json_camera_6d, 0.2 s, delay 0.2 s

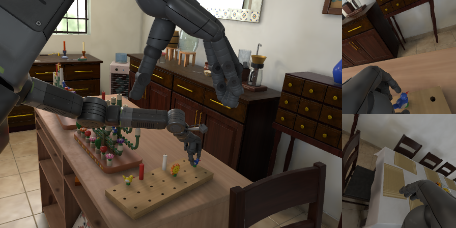R 15 -28 390, -9 94 33, 98 2 19, 96, tips 15 -12 123, 21 106 124, 4 106 125, -13 107 122, -28 104 102. L 100 189 1226, 8 97 24, -50 25 -83, 21, tips 15 -22 124, 15 -72 125, 6 -43 74, -10 -40 66, -22 -39 60. Base. Camera 637, 8 -94 -34
{"right": {"position": [0.015, -0.028, 0.390], "rotation": [-0.174, -0.344, 0.923, 0.981, 0.023, 0.193], "gripper": 0.096, "thumb": [0.015, -0.012, 0.123], "index": [0.021, 0.106, 0.124], "middle": [0.004, 0.106, 0.125], "ring": [-0.013, 0.107, 0.122], "little": [-0.028, 0.104, 0.102]}, "left": {"position": [0.100, 0.189, 1.226], "rotation": [0.861, 0.052, -0.506, -0.502, 0.251, -0.828], "gripper": 0.021, "thumb": [0.015, -0.022, 0.124], "index": [0.015, -0.072, 0.125], "middle": [0.006, -0.043, 0.074], "ring": [-0.010, -0.040, 0.066], "little": [-0.022, -0.039, 0.060]}, "base": [0.000, 0.000, 0.000]}

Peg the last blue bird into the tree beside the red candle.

{"right": {"position": [0.014, -0.028, 0.390], "rotation": [-0.174, -0.343, 0.923, 0.981, 0.022, 0.193], "gripper": 0.096, "thumb": [0.015, -0.012, 0.123], "index": [0.021, 0.106, 0.124], "middle": [0.004, 0.106, 0.125], "ring": [-0.013, 0.107, 0.122], "little": [-0.028, 0.104, 0.102]}, "left": {"position": [0.100, 0.195, 1.228], "rotation": [0.860, 0.044, -0.508, -0.502, 0.252, -0.827], "gripper": 0.014, "thumb": [0.015, -0.026, 0.124], "index": [0.015, -0.067, 0.125], "middle": [0.006, -0.043, 0.074], "ring": [-0.010, -0.040, 0.066], "little": [-0.021, -0.039, 0.059]}, "base": [0.000, 0.000, 0.000]}
